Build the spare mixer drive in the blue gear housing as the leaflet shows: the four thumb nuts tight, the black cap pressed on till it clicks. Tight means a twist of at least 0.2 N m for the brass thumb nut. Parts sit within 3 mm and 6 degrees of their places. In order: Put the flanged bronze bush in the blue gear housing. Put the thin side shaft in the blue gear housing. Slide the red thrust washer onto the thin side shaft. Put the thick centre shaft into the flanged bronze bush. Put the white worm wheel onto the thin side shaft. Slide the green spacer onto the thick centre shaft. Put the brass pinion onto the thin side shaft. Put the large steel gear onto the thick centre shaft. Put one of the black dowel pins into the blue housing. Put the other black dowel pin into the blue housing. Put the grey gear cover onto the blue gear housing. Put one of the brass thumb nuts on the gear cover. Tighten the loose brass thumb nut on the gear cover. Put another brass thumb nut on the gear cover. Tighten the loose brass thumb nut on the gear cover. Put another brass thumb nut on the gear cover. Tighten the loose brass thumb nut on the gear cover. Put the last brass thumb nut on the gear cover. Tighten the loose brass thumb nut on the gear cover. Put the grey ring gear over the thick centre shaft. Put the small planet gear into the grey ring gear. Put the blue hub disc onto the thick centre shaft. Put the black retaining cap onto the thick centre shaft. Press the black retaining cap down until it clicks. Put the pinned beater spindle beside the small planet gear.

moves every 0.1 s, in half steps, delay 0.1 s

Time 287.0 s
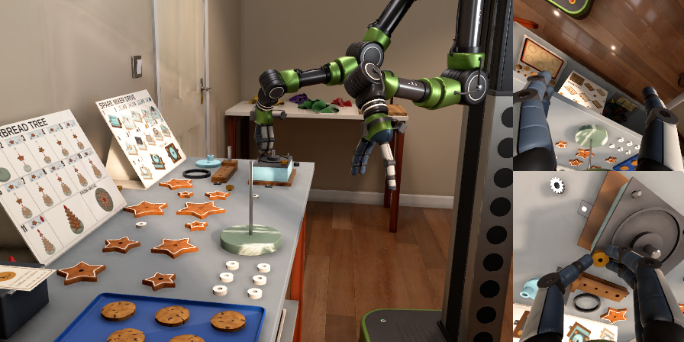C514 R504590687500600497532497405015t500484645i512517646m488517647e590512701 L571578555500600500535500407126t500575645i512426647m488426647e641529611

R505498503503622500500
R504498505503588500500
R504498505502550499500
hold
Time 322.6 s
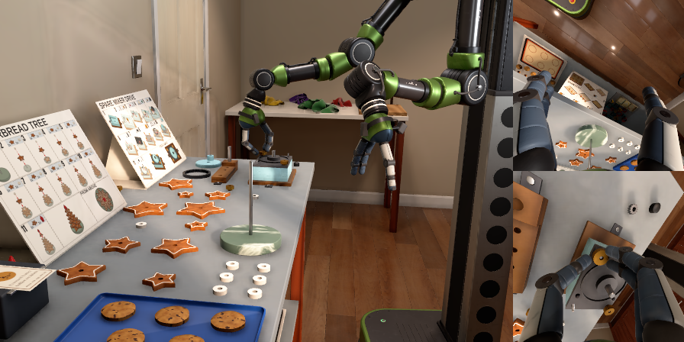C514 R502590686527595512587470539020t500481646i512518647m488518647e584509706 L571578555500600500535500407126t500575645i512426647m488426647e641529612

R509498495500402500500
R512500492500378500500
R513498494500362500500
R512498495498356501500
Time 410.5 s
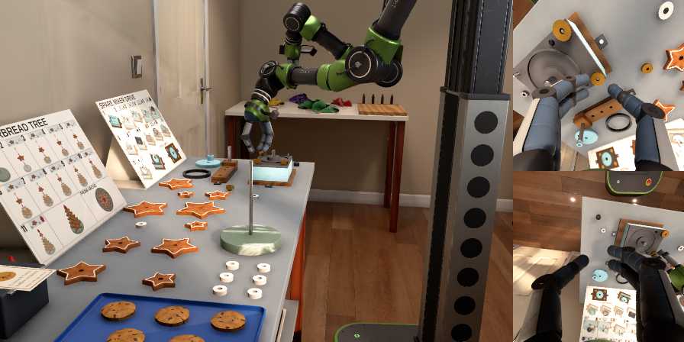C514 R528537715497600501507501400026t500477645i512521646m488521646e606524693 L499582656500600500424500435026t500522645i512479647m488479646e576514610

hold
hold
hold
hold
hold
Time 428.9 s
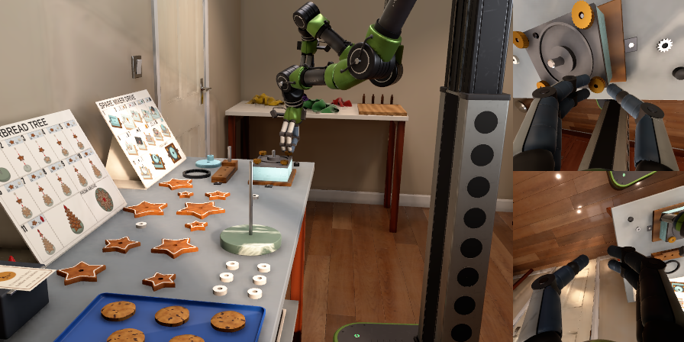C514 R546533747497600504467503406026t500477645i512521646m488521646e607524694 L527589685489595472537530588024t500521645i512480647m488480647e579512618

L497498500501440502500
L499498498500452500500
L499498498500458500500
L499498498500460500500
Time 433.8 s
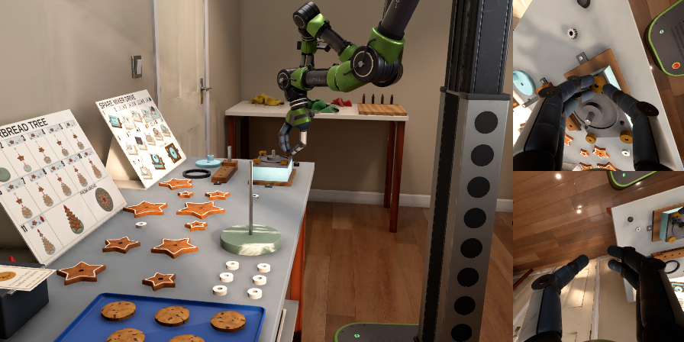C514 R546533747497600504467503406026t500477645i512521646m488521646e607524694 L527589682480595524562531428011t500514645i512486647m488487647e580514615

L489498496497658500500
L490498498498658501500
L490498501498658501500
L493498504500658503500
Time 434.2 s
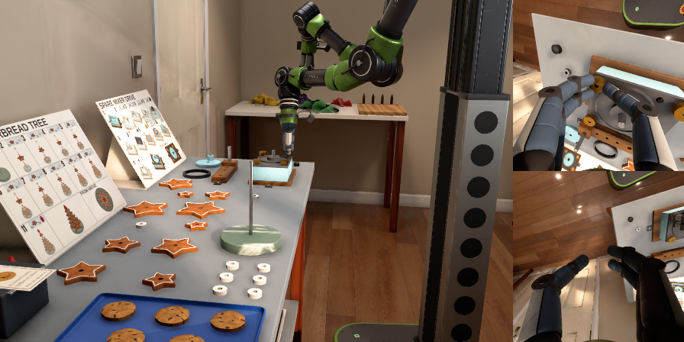C514 R546533747497600504467503406026t500477645i512521646m488521646e607524694 L526589682506595530484531406011t500514645i512486647m488487647e579513615

L494498505500658503500
L495498507500658503500
L498498510500658503500
L501498510500658503500
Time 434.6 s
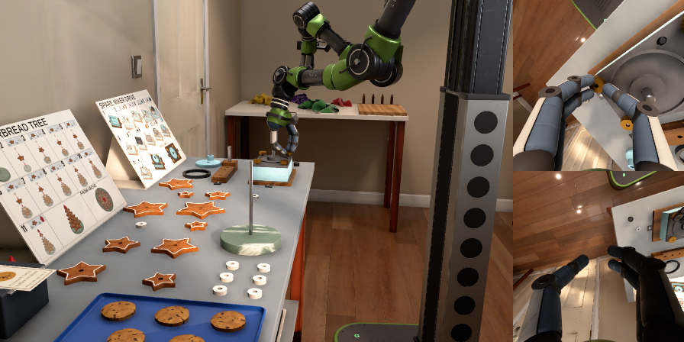C514 R546533747497600504467503406026t500477645i512521646m488521646e607524694 L525589683527595515418531452011t500514645i512486647m488487647e578513617

L504498510503658503500
L505498509503658503500m500507497
L504498507503632503500
L504498505503586503500
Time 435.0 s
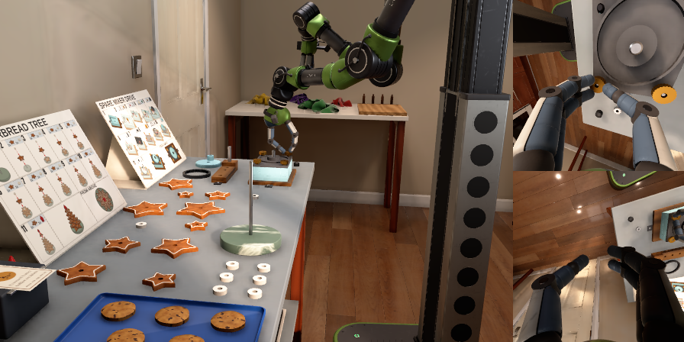C514 R546533747497600504467503406026t500477645i512521646m488521646e607524694 L525589684530595492408531522011t500515645i512486647m488487646e577512618

L501498502t500489496m500508497
hold
Lt500493498i500507498m500506498
hold
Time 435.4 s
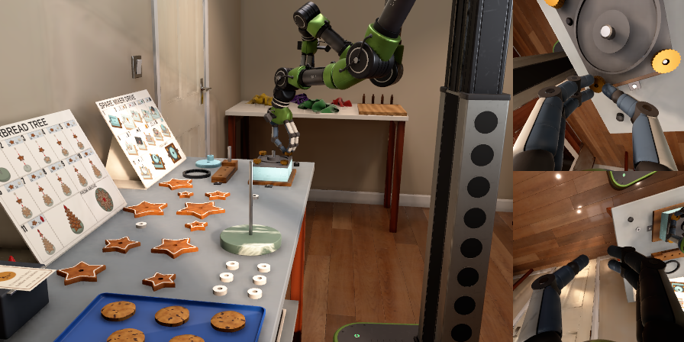C514 R546533747497600504467503406026t500477645i512521646m488521646e607524694 L525589685522595480428530563011t500514645i512485647m488487647e578512618

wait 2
Lt500496499i500505498m500504498
Lt500502500i500501499m500500499
L502500496t500505500i500498499m500496499
Lt500505500i500497499
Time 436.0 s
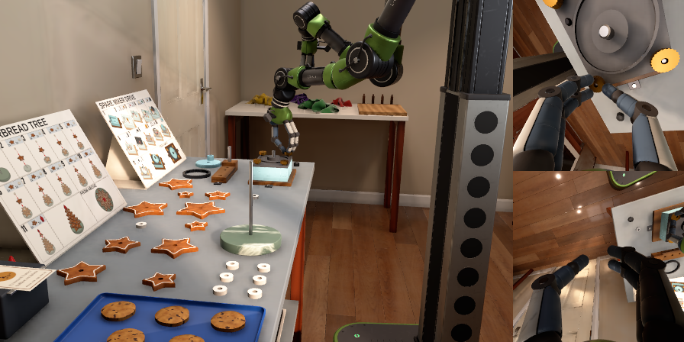C514 R546533747497600504467503406026t500477645i512521646m488521646e607524694 L525589685522595480429530563012t500514645i512485647m488486647e578512618

Lt500504501m500496500
L502498499500496500500t500502500m500498500
L500498497500474500500
L500498494500444500500
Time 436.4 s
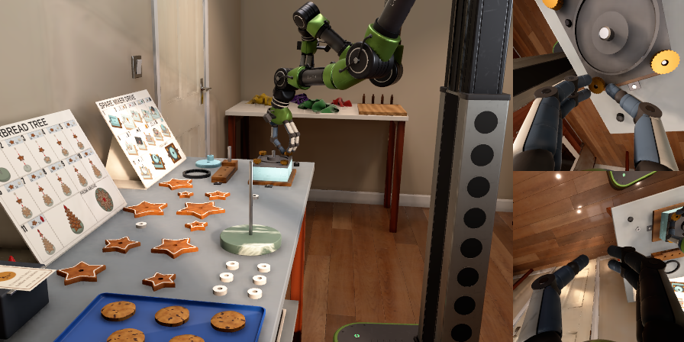C514 R546533747497600504467503406026t500477645i512521646m488521646e607524694 L525589684522595480428530563020t500519646i512482646m488482646e578512618

L499498490500406500500
L499498487500374500500
L498498486500356500500
L501498486500348500500
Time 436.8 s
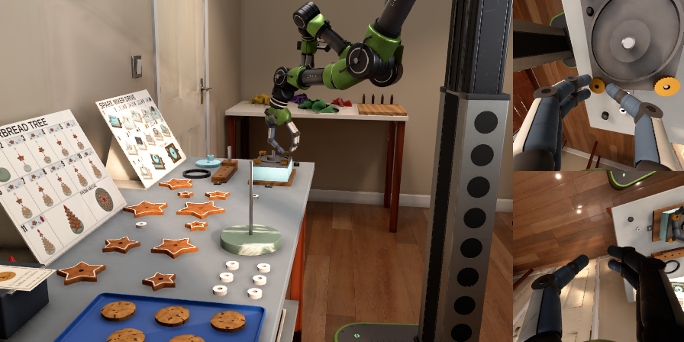C514 R546533747497600504467503406026t500477645i512521646m488521646e607524694 L525589684529595491409531527021t500520645i512482646m488482646e578512618

L502498487500344503500
L505498488498344501500
L508500488498344501500
L509500489498344501500
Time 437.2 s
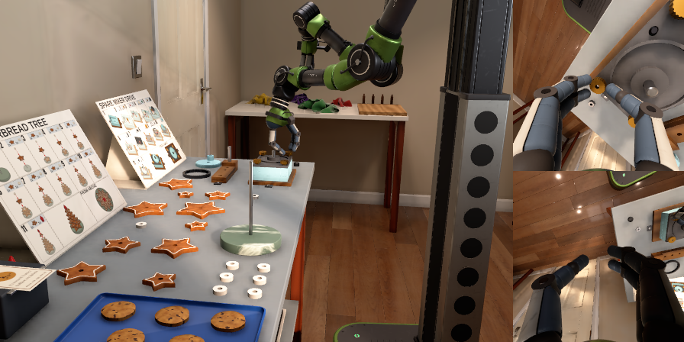C514 R546533747497600504467503406026t500477645i512521646m488521646e607524694 L525589682526595517420531449021t500520645i512482646m488482646e578513616

L511500491497344500500
L513498494497344500500
L513498497499344498500
L513498499499344498500
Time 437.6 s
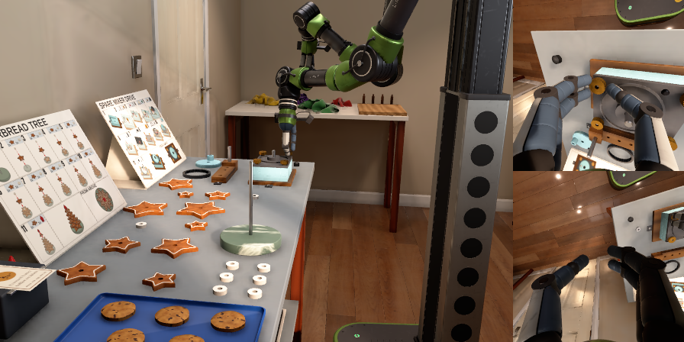C514 R546533747497600504467503406026t500477645i512521646m488521646e607524694 L526589682507595530478531407021t500520645i512482646m488482646e580514615

L511498501499344498500
L513498502499344498500
L511498504499344498500
L508498506499344498500
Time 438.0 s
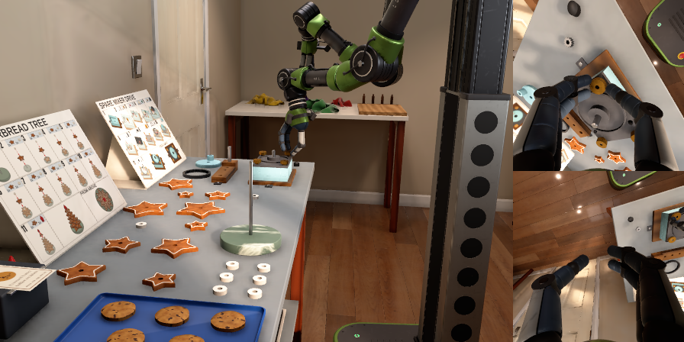C514 R546533747497600504467503406026t500477645i512521646m488521646e607524694 L527589682482595525557531424021t500520645i512482646m488482646e580514615

L507498508500344497500
L505498509502342499500
L502500509502342499500
L499500508502342499500
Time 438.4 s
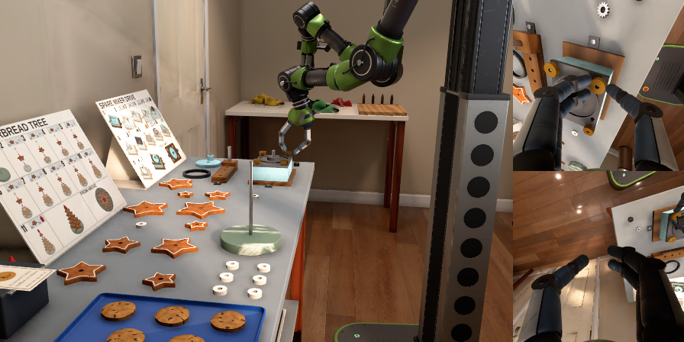C514 R546533747497600504467503406026t500477645i512521646m488521646e607524694 L527589684469595498595531505021t500520645i512482646m488482646e580513616

L497498508502344499500
L495498507502344499500
L494498505503344500500
L493498504503344500500
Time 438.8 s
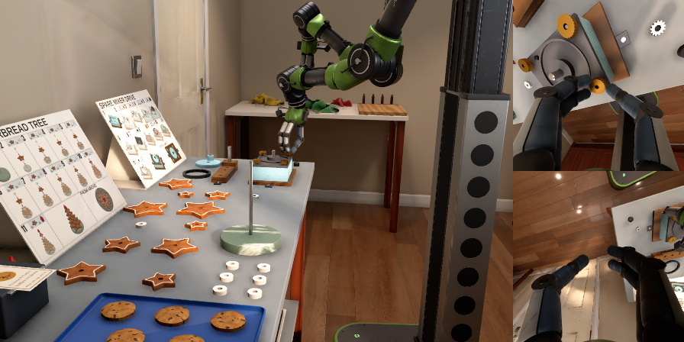C514 R546533747497600504467503406026t500477645i512521646m488521646e607524694 L527589684482595475557531576021t500520645i512482646m488482646e579512618

L490498501501344502500
L492498499501352502500
L494498500501392502500
hold
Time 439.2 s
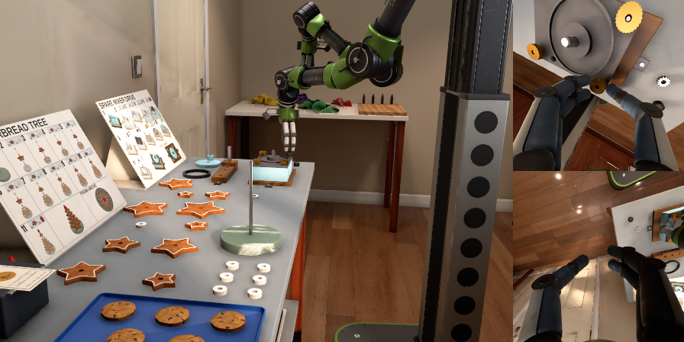C514 R546533747497600504467503406026t500477645i512521646m488521646e607524694 L526589685507595470478531592021t500520645i512482646m488482646e578512619

hold
L502500499501492502500
hold
hold
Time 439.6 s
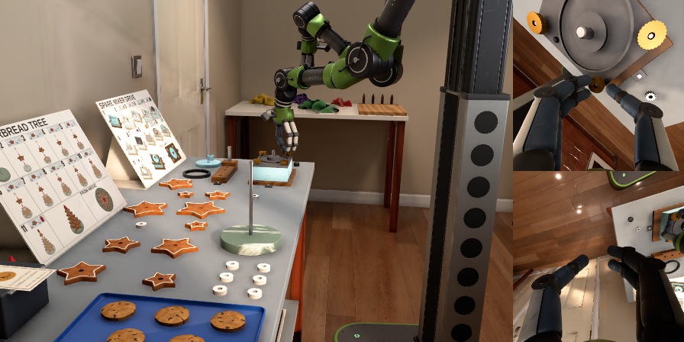C514 R546533747497600504467503406026t500477645i512521646m488521646e607524694 L525589685514595473455530584021t500520645i512482646m488482646e577512619

hold
Lt500496500i500504500m500504500
hold
Lt500496500i500504500m500504500
Lt500496500i500505500m500504500
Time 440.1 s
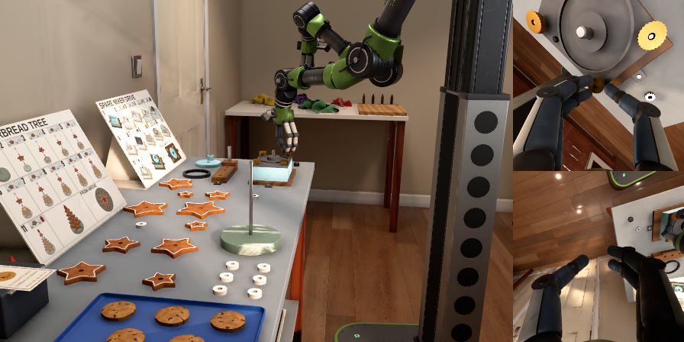C514 R546533747497600504467503406026t500477645i512521646m488521646e607524694 L525589685514595474454530584014t500516645i512484647m488485646e578512618

Lt500496500i500499500m500504500
Lt500499500i500501500m500501500
Lt500496498i500504498m500503498
Lt500492496i500508497m500507497
Lt500490496i500509497m500508497
Lt500491496
L503498497500516500500i500509497m500509497
L506498498500540500500
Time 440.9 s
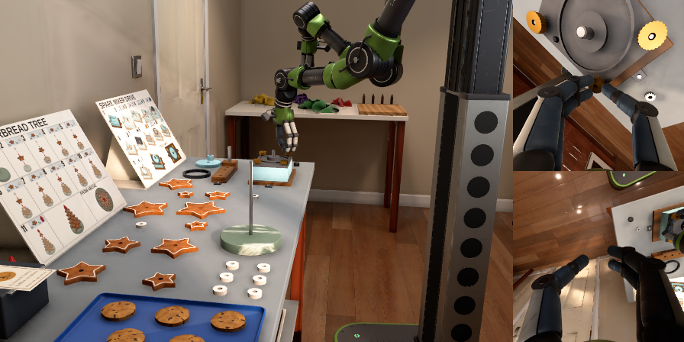C514 R546533747497600504467503406026t500477645i512521646m488521646e607524694 L525589685514595473454530584011t500513644i512485647m488485647e578512618

L510498499500576500500t500492497
L513498499500612500500
L514498498502636499500
L514498495502650499500
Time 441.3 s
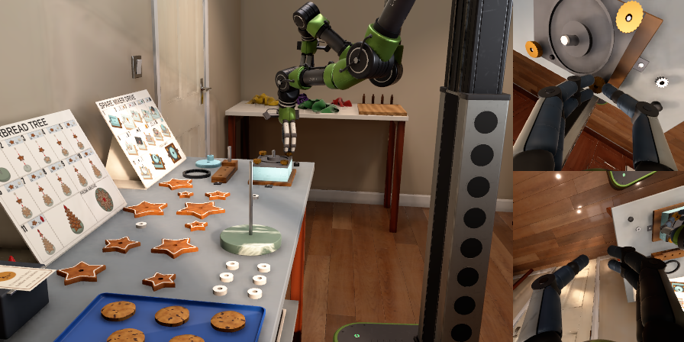C514 R546533747497600504467503406026t500477645i512521646m488521646e607524694 L526589685501595469495531595011t500514645i512486647m488486647e578512618

L515498492502654499500
L513498491502656499500
L512498489500656497500
L509498486500656497500
